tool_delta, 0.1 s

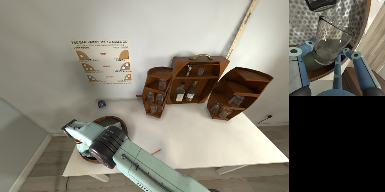R -346 734 218, 20 96 -20, -7 -19 -98, 42, tips 0 -64 146, 8 9 148, -8 8 148. Base. Head -3 43. Camera 784, 0 68 73, 100 0 0

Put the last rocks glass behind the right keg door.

R500500498500500500484t500525499i494484493m506484493 B500500500
